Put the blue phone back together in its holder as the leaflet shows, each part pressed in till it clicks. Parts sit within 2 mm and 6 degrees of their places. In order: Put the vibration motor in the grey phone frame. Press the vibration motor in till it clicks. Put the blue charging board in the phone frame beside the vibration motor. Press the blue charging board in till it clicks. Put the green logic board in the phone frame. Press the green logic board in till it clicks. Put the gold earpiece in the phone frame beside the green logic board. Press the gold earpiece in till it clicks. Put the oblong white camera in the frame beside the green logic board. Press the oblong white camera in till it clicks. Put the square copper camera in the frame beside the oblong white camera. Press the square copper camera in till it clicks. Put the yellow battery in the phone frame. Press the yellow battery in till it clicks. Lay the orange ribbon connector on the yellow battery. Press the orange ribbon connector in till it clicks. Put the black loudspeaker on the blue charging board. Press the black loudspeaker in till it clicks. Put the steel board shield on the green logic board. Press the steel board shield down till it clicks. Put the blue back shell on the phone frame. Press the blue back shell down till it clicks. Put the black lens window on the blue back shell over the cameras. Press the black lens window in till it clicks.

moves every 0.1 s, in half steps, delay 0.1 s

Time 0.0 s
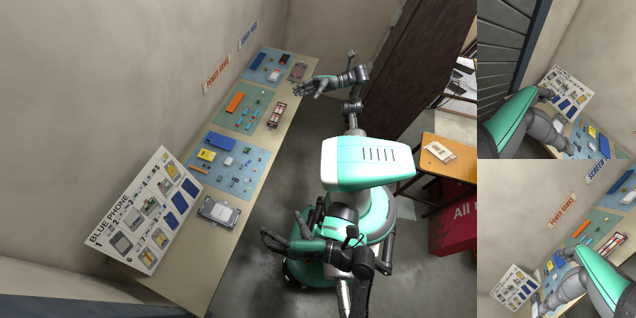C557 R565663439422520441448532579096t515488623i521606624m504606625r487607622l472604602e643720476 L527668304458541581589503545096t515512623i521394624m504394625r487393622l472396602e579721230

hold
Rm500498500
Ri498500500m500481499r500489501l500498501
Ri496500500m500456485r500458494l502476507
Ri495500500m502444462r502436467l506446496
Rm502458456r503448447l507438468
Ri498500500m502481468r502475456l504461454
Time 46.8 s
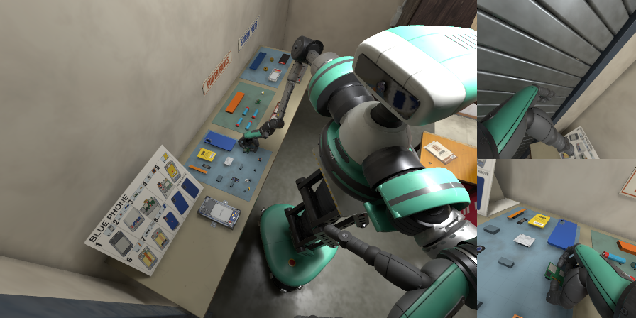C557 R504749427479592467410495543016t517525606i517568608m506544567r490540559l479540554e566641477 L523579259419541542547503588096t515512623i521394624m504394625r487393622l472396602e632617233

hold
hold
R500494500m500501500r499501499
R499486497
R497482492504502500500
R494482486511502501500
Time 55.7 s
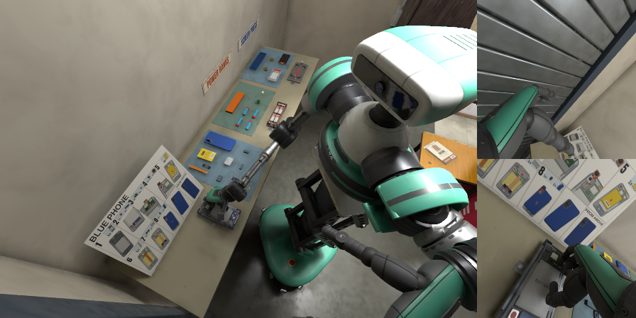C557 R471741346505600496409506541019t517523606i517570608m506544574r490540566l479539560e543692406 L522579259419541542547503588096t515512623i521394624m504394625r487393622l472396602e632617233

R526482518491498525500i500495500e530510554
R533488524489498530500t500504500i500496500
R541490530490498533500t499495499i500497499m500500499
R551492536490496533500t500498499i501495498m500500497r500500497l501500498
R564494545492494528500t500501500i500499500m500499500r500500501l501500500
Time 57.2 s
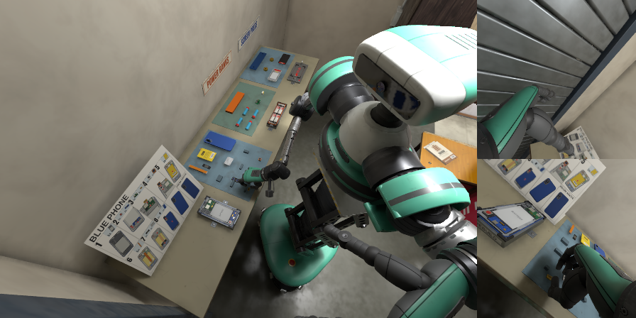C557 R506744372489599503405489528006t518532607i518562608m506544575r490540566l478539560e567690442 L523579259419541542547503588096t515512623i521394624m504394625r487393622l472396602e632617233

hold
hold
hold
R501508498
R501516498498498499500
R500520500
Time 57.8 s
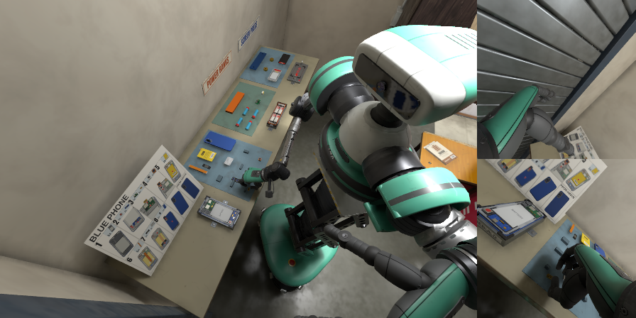C557 R506746371490599503405489528006t518532607i518562608m506544575r490540566l478539560e567690442 L523579259419541542547503588096t515512623i521394624m504394625r487393622l472396602e632617233

R497520501
R498518499
R500514500
hold
R500502500
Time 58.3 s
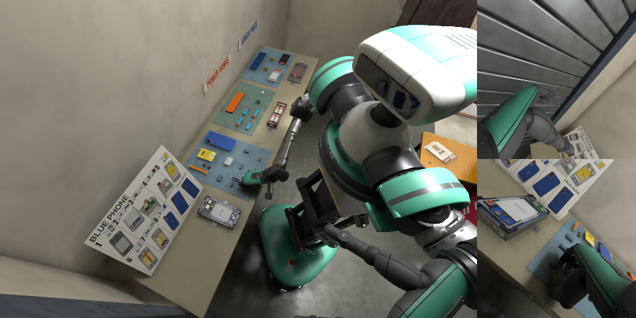C557 R506750371490599503404490527006t518532607i518562608m506544575r490540566l478539560e568690441 L523579259419541542547503588096t515512623i521394624m504394625r487393622l472396602e632617233

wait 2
Rt500503500i500497500
Rt500505500i500495500
R499500502
Ri501495500
Ri501495500
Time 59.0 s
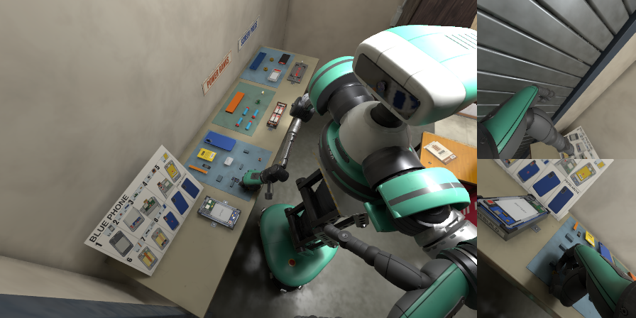C557 R505750372490599503404490527000t518536607i518558608m507544575r490540566l478539560e568690441 L523579259419541542547503588096t515512623i521394624m504394625r487393622l472396602e632617233

Rt500501500i501495500
Rt500497499i500499499
Rt500501498i500498498m500500498r500500498l500500498
Ri500498498m500500497r500500497l501500497
Rt500504499i500496499
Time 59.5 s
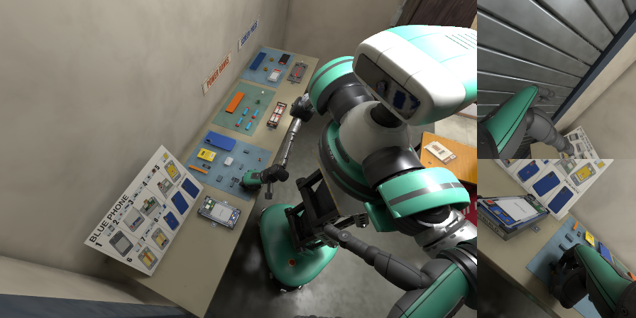C557 R505750372490599503404490527000t518535606i519555607m507544574r490540565l478539559e568690441 L523579259419541542547503588096t515512623i521394624m504394625r487393622l472396602e632617233

Rm500500497r500500497l501501497
Ri501496498m500500497r500500497
Rm500500497l500500498
Rm500500497r500500497l500500498
Rm500500497l500500498
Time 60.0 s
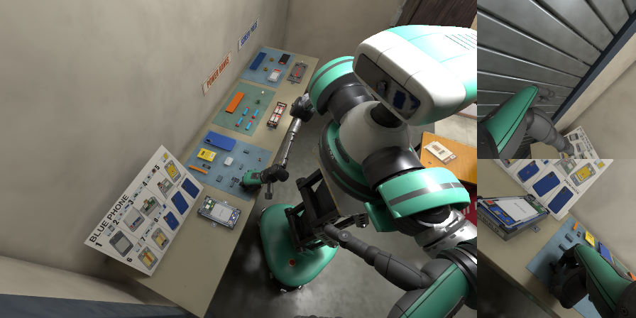C557 R505750372490599503404490527000t517536606i519554608m507544569r490540561l479539555e568690441 L523579259419541542547503588096t515512623i521394624m504394625r487393622l472396602e632617233

hold
Rm500500497r500501498l500501498
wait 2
R500494500r499501499l500501500
R500486500
R498480499
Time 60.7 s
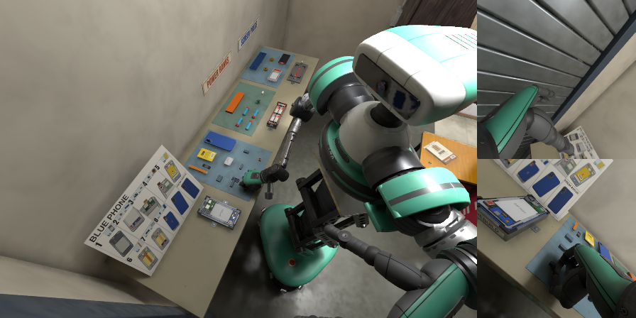C557 R505749372490599503404490527000t517536607i519554608m507544565r490541558l478541552e568690442 L523579259419541542547503588096t515512623i521394624m504394625r487393622l472396602e632617233

R496478498497500501500
R487474495494500508500
R474472489491500513500e490494506
R456470484485502519500e486496502
R442470476481504524500e486502493
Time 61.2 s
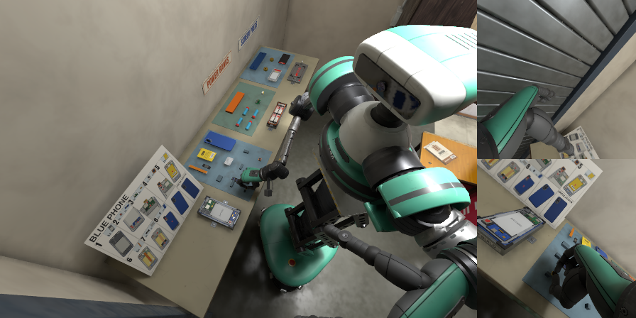C557 R501743370483599498405485528000t517536607i519554608m507544565r490542558l478541552e567689443 L523579259419541542547503588096t515512623i521394624m504394625r487393622l472396602e632617233

R431476473480506526500e484508483
R420482467481506524500
R412488465486506518500
R410492462493506510500
R408498461502508496500e442510429
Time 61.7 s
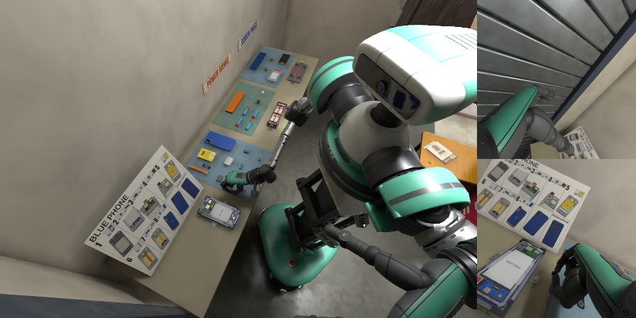C557 R480738361464592484411472536000t517536607i519554608m507544565r490542558l478541552e561692436 L523579259419541542547503588096t515512623i521394624m504394625r487393622l472396602e632617233

R410502462510510485500e430502418
R422506468515508476500
R438508472517506473500
R453510478516504474500
R465510484514504478500
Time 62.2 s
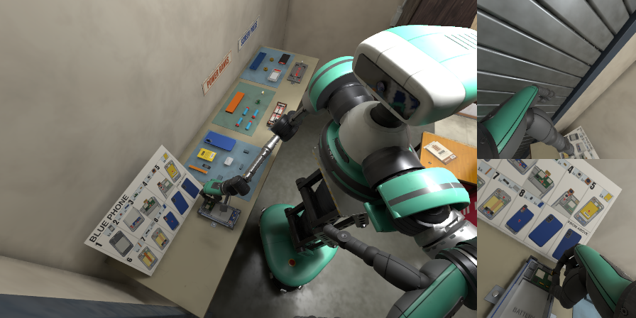C557 R460739353480598496410484540000t517536607i519554608m507544565r490542558l478541552e545692415 L523579259419541542547503588096t515512623i521394624m504394625r487393622l472396602e632617233

R480508492510502485500
R489504494507500490500
hold
hold
R499500502
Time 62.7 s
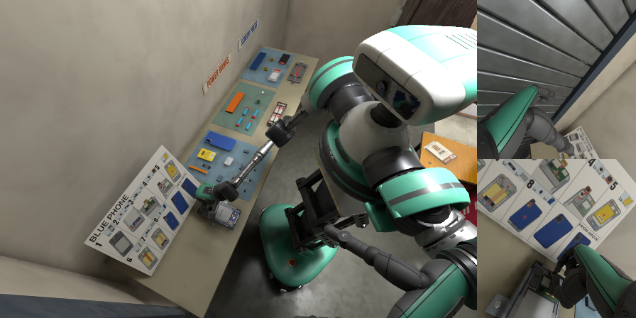C557 R456741351491600504409490541000t517536607i519554608m507544565r490542558l478541552e538689405 L523579259419541542547503588096t515512623i521394624m504394625r487393622l472396602e632617233

hold
R500500500
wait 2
R500506500500502500500
R500510500500504500500
R498512499
R498510499
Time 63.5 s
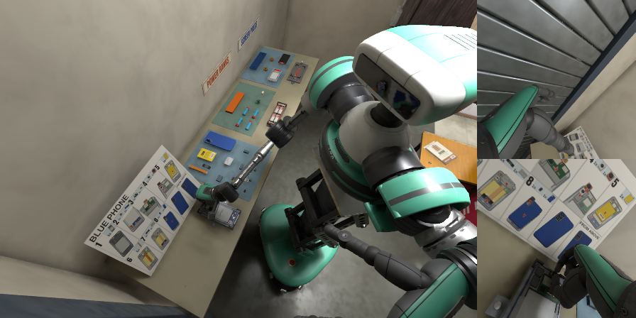C557 R456743351491600504410490542000t517536607i519554608m507544565r490542558l478541552e538689405 L523579259419541542547503588096t515512623i521394624m504394625r487393622l472396602e632617233

R500506500
Rt501504498r500501500
hold
hold
hold
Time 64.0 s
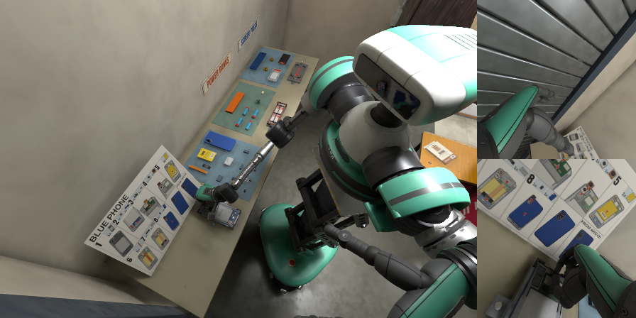C557 R456744351491600504410490542000t518536606i519554608m507544565r490542558l478541552e538689404 L523579259419541542547503588096t515512623i521394624m504394625r487393622l472396602e632617233

Rt500502499i500498499
Rt499500500i500499500
Rt500499500i500501500
Rt500498500i500502500
Rt500497500i500503500
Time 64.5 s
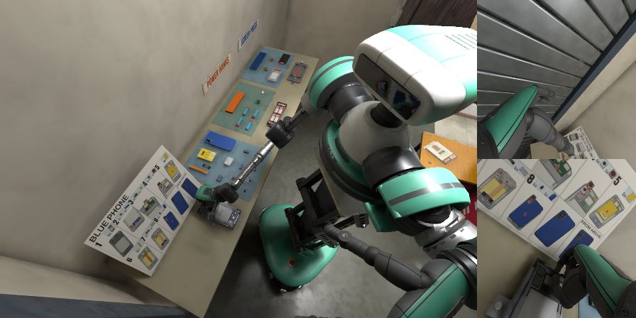C557 R456744351491600504410490542000t517535606i519555608m507544565r490542558l478541552e538689404 L523579259419541542547503588096t515512623i521394624m504394625r487393622l472396602e632617233

Rt500496501i500504500
Rt500490501i499510500m500500504r500499502l500500502
Rt499483500i498514500m500500506r500499505l500500503
Rt496478501i497518500m500500506l501498505
Rt496476506i497518506m500500505r500500504l500499503
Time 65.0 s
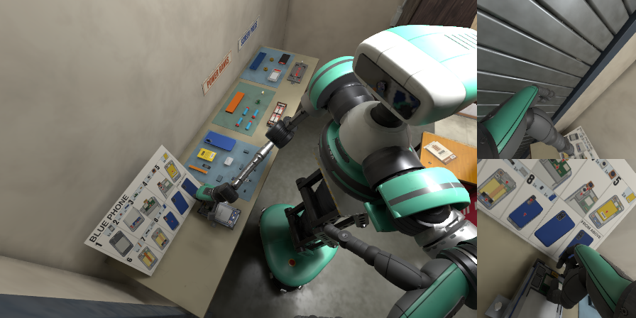C557 R456743351491600504410490542017t517524606i518568608m507544569r490541561l478541555e538689404 L523579259419541542547503588096t515512623i521394624m504394625r487393622l472396602e632617233

Rt498479510i498514508m500500504r500500502
Rt499483509r500500502l500500502
Rt498484508r500500502
Rt499483505i500500501
Rr500499501
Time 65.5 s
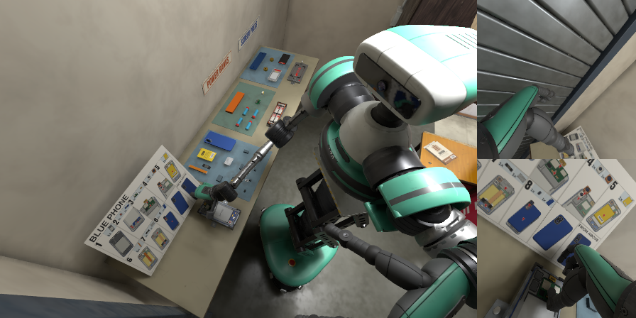C557 R455741351491600503410490542036t513513615i515585616m507544574r490541565l478540559e538688404 L523579259419540542547503588096t515512623i521394624m504394625r487393622l472396602e632617233

Rt499483501r500499501l501499501
Rt500483501
R511522501t502483500
R511516501
R511508501t503483500
R509498500t502486499
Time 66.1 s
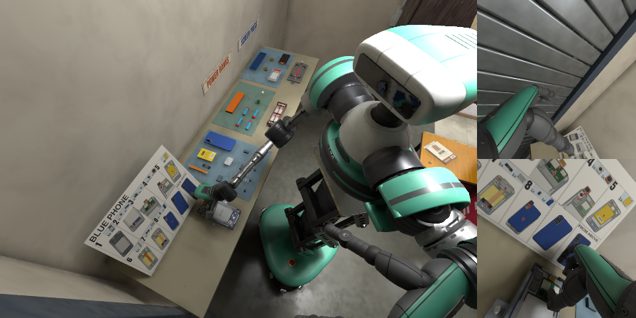C557 R455740351491600503410491542038t513511616i515584616m507544574r490540566l479539560e538688404 L523579259419541542547503588096t515512623i521394624m504394625r487393622l472396602e632617233

R505488498
R505484498t500502500
R512486495t500510500
R517494493499500497500t500511500
R513498493497500494500
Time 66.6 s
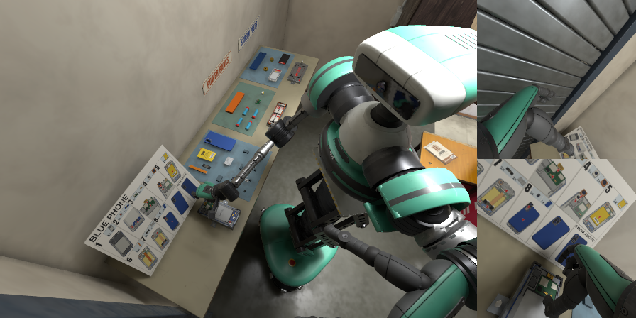C557 R457738350491600504410490542047t515502616i515584616m507544574r490540566l479539560e539689405 L523579259419541542547503588096t515512623i521394624m504394625r487393622l472396602e632617233

R509498496496498491500
R509500496497498489500
R509500496495498488500
R507500495495500488500
R509498496495500488500
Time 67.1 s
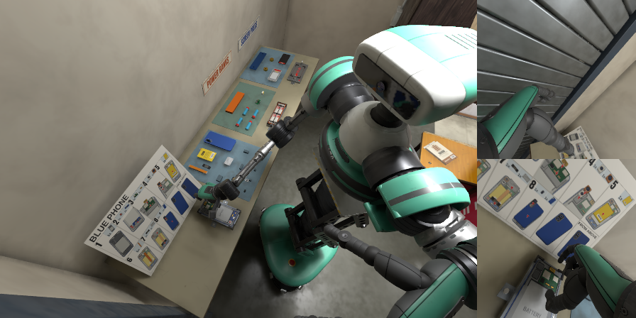C557 R461738349499600500409499541040t515509615i515584616m507544574r490540566l479539560e539689405 L523579259419541542547503588096t515512623i521394624m504394625r487393622l472396602e632617233

R509498496496498491500
R509500496497498492500
R509502496498500495500
R509506496
R509510496
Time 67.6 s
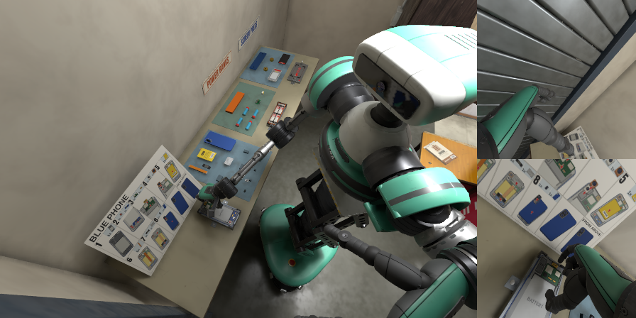C557 R463738347507600497409508541040t515509615i515584616m507544574r490540566l479539560e539689404 L523579259419541542547503588096t515512623i521394624m504394625r487393622l472396602e632617233

R506512497e500500504
R503514499
R501518503
R504524502
R505532503
